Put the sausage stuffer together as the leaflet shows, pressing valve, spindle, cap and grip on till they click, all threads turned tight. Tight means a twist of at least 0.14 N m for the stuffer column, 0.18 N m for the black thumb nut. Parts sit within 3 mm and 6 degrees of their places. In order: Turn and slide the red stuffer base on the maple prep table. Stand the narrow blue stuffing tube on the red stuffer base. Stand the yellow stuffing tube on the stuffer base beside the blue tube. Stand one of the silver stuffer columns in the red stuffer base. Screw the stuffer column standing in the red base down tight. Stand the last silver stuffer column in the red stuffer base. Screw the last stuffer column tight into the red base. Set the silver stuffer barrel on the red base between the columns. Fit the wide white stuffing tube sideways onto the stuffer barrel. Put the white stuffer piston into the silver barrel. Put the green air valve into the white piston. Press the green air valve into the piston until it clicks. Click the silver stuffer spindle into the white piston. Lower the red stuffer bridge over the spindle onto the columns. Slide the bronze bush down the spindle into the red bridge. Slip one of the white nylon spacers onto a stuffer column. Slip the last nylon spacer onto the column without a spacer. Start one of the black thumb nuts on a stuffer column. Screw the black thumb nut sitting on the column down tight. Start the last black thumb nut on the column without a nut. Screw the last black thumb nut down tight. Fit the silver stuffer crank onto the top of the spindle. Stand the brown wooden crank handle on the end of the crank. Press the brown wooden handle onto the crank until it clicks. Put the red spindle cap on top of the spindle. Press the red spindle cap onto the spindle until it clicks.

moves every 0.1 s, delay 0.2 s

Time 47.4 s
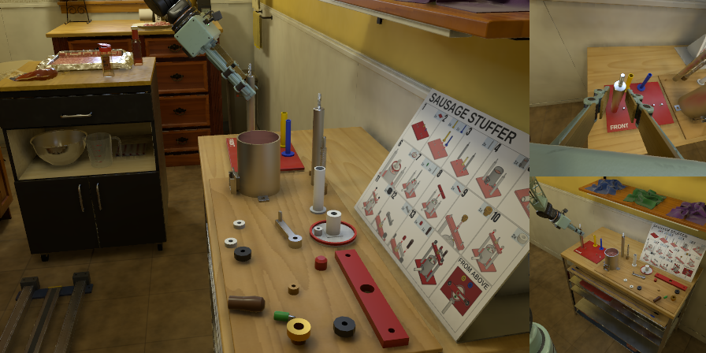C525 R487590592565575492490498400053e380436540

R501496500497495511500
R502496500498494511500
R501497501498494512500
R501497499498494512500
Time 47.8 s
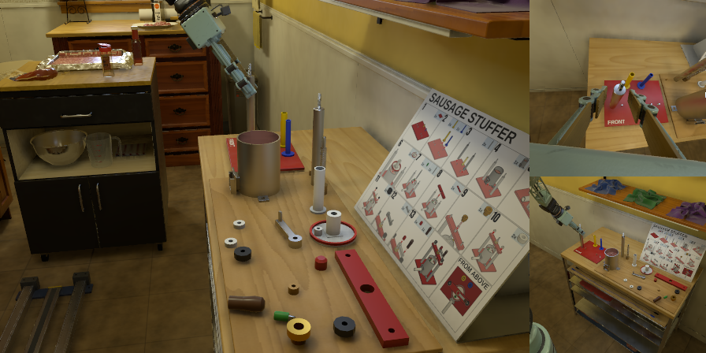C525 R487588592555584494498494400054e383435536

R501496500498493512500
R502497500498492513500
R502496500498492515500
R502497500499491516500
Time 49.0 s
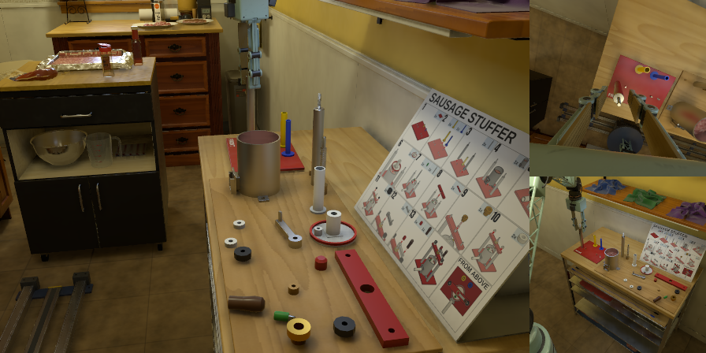C525 R489582592501600500537500407054e403446529

hold
R500500500
R500500500500500500460
R500500500500500500460
R500500500500500500460
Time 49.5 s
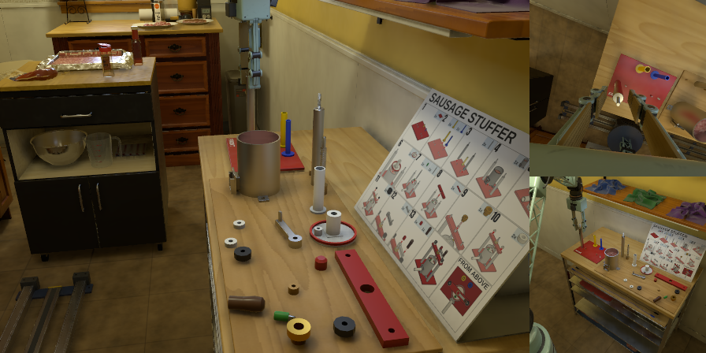C525 R489582592500600500536500407054e403446529

R500500500500500500460
R500500500500500500463
hold
R500500501500502500500
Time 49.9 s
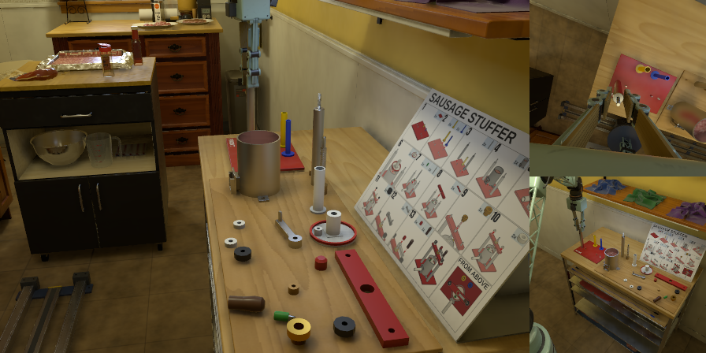C525 R489582592500600500536500407024e403446529

R500500500500512500500
R500500500500524500500
R500500500500534500500
R500500501500539500500
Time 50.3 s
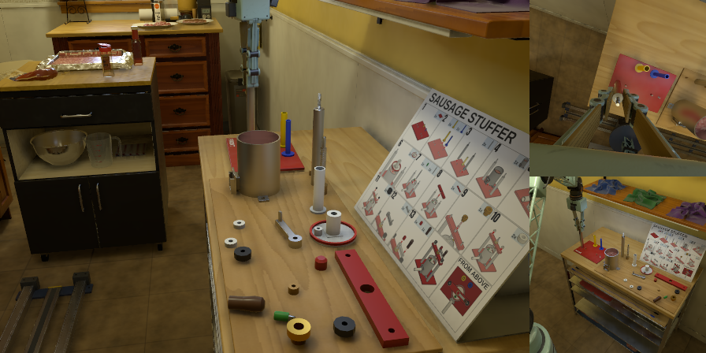C525 R489582592500600500525500403024e403446529

R500500501500541500500
R500500501500542500500
R500500500500542500500
R500500500500542500500
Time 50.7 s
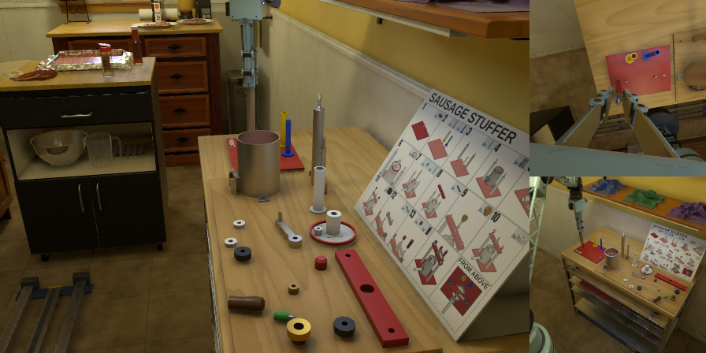C525 R489582592500600500468500405024e403446529

R500500501500542500500
R500500501500542500500
R500500501501542500500
R500500501501542500500
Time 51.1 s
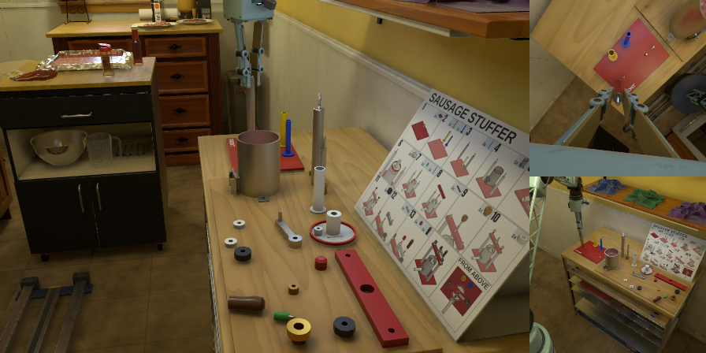C525 R489582592500600500418500442024e403446529

R500500501500542500500
R500500501500542500500
R500500501500542500500
R500500501501542500500
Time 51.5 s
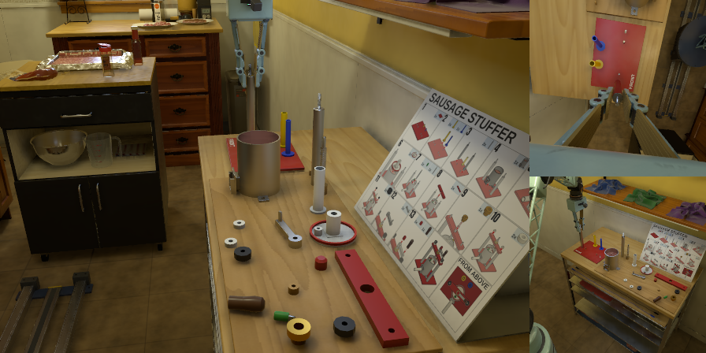C525 R489582592500600499400500509024e404446529

R500500501501542500500
R500500501500542500500
R500500501500542500500
R500500501500542500500
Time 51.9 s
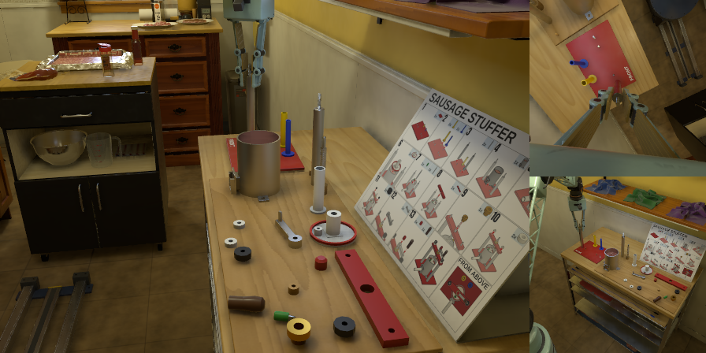C525 R489582592500600500420500560024e404446529

R500500501500542500500
R500500501500542499500
R500500501500542499500
R500500501500542500500
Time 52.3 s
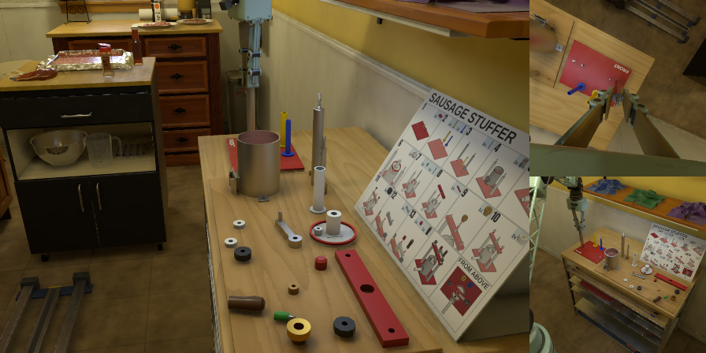C525 R489582592500600500478500597024e404446529

R501500501500541500500
R500500500500541500500
R500500500500542500500
R500500501500542500500
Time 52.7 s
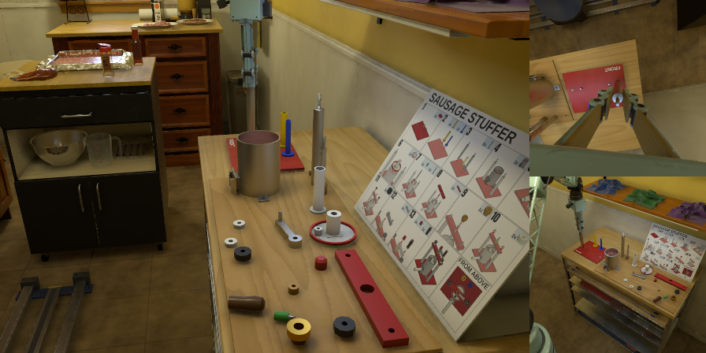C525 R489582592500600500538500592024e404446529

R500500501500542500500
R500500500500542500500
R500500500500542500500
R500500500500542500500
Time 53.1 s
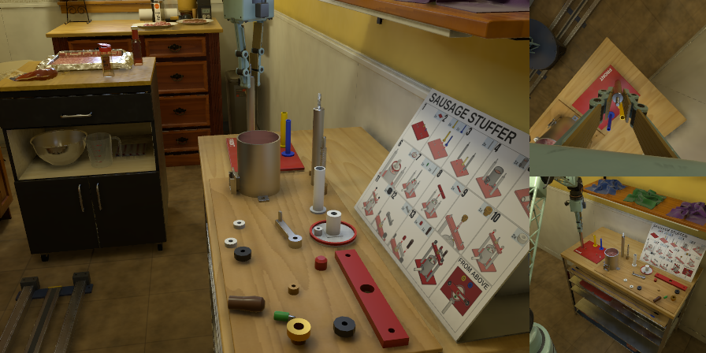C525 R489582592500600500581500558024e404446529

R500500501500542500500
R500500500500542500500
R500500500500542500500
R500500500500541500500
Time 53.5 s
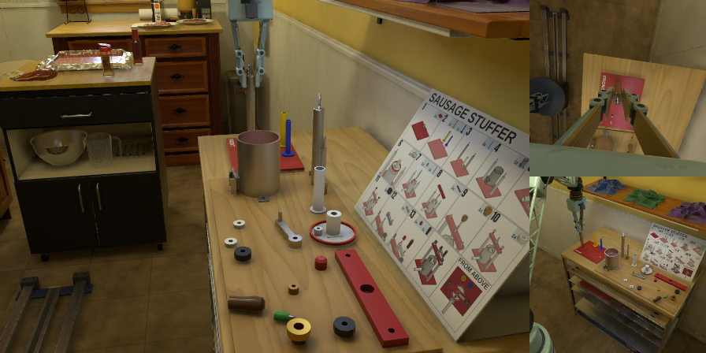C525 R489582592500600500600500500024e404446529

R500500500500536500500
R500500500500530500510
R500500500500518500509
hold
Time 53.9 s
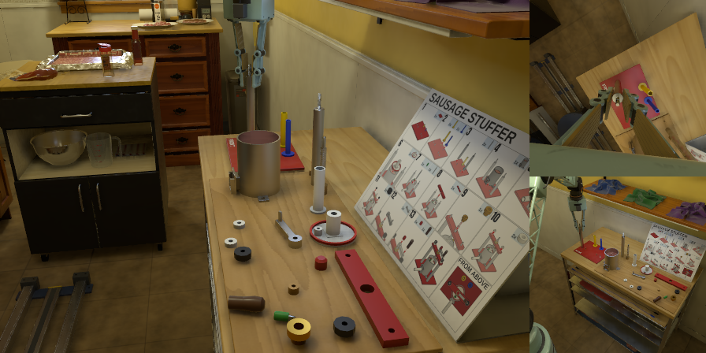C525 R489582592500600500581500442024e404446529

hold
hold
hold
R500500500500488500500
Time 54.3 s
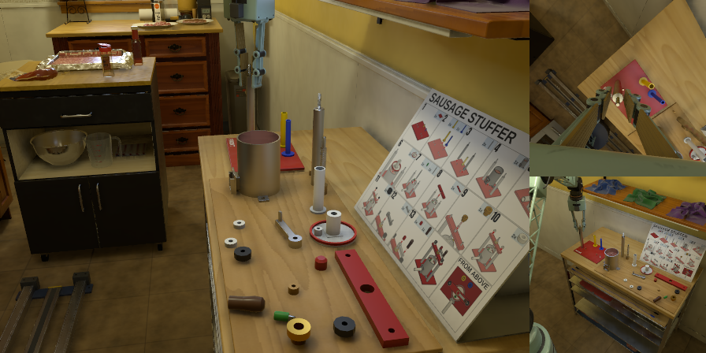C525 R489582592500600500578500438033e404446529

R500500500500475500500
R500500500500465500500
R500500500500460500500
R500500500500458500500
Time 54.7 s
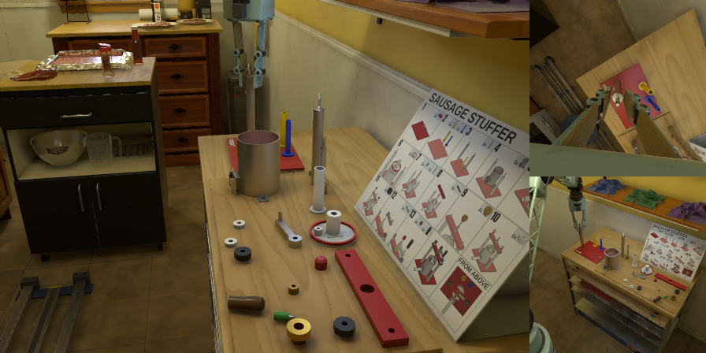C525 R489582592500600500594500465033e404446529

R500500500500458500500
R500500500500458500500
R500500500500458500500
R500500500500458500500
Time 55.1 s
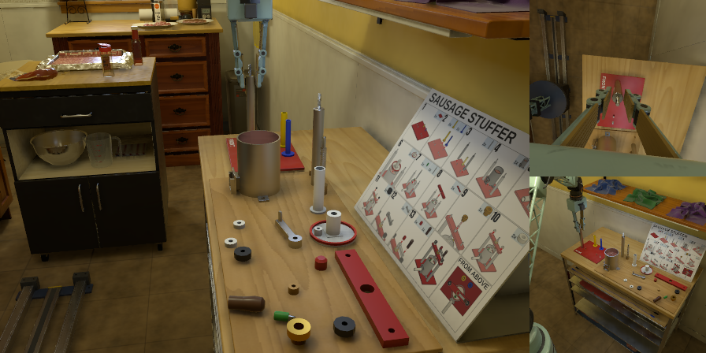C525 R489582592500600500594500534033e404446529

R500500500500458500500
R500500500500458500500
R500500500500459500500
R500500500500458500500
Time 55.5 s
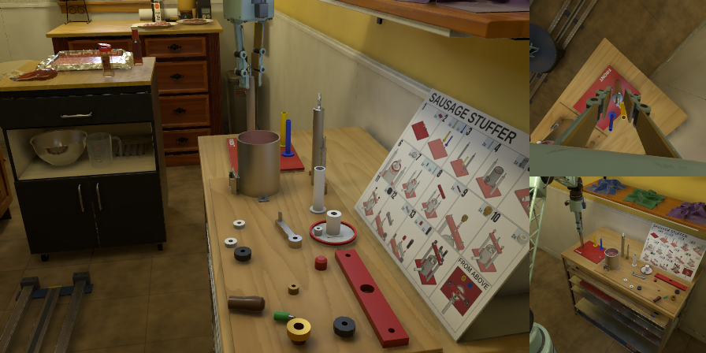C525 R489582592500600500563500578033e403446529

R500500500500458500500
R500500500500458500500
R500500500500458500500
R500500500500458500500
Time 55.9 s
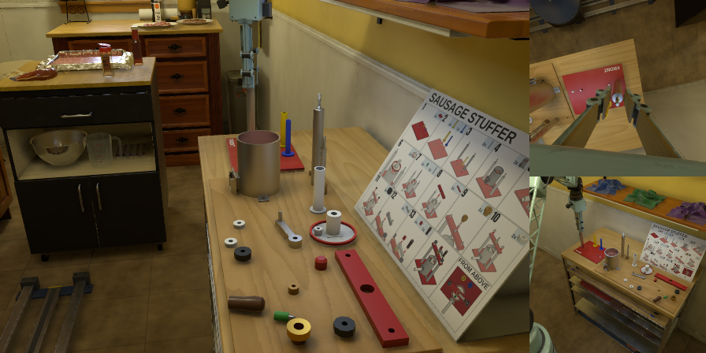C525 R489582592500600500505500600033e403446529

R500500500500458500500
R500500500500459500500
R500500500500459500500
R500500500500458500500
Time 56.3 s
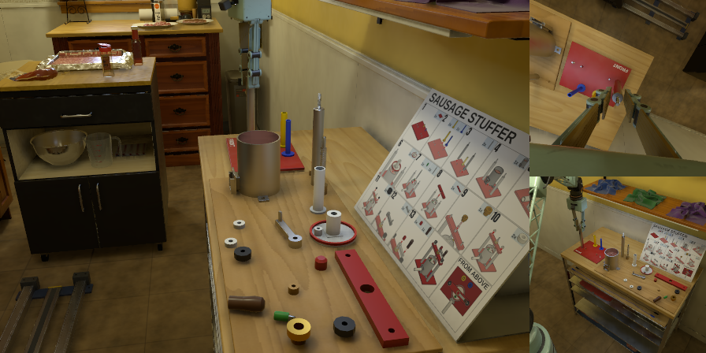C525 R489582592500600500446500584033e404446529

R500500500500458500500
R500501500500458500500
R500501500500458500500
R500500500500458500500
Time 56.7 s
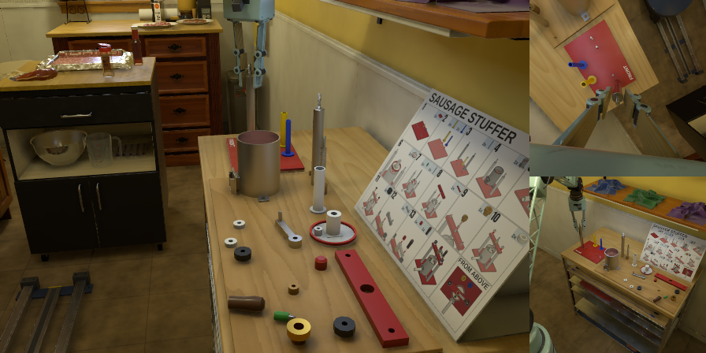C525 R489583592500600500407500537033e404446529

R500499500500458500500
R500500500500458499500
R500500500500458499500
R500500500500458500500
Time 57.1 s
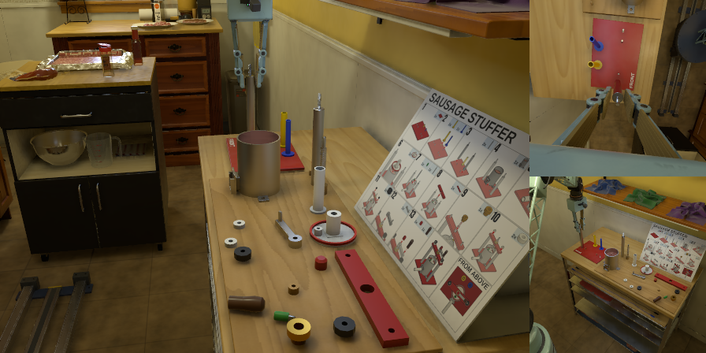C525 R489583592500600500406500467033e404446529

R501500500500458500500
R500500500500459500500
R499500500500458500500
R500500500500458500500
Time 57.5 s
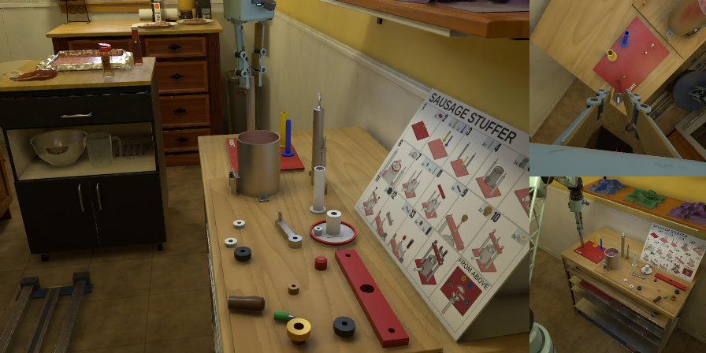C525 R489582592500600500443500418033e404446529

R501500500500458500500
R500500500500458500500
R500500500500459500500
R500500500500464500500
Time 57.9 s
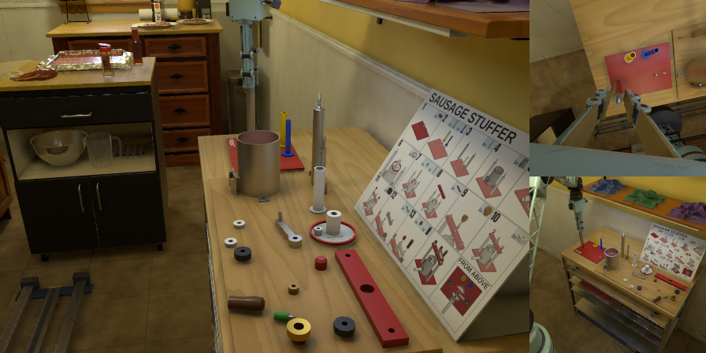C525 R489582592500600500494500400033e404446529

R500500500500470500467
R500500500500483500500
R500500500500494500500
hold
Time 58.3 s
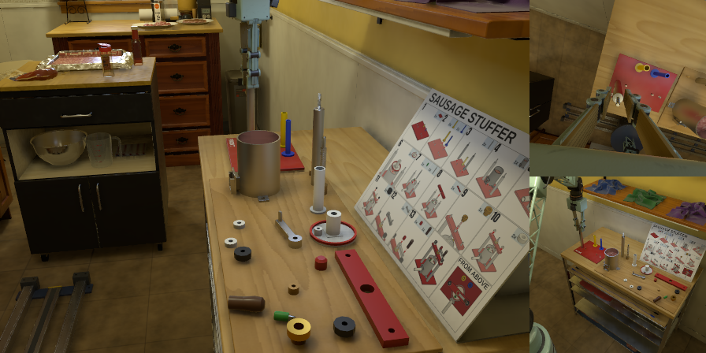C525 R489583592500600500537500407024e404446529

hold
hold
R500500500500513500500
R500500500500526500500
R500500500500535500500
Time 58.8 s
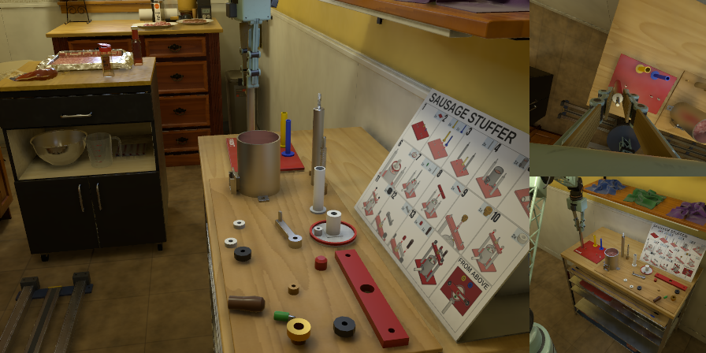C525 R489583592500600500530500405024e404446529

R500500501500539500500
R500500501500541500500
R500500501500542500500
R500500500500542500500
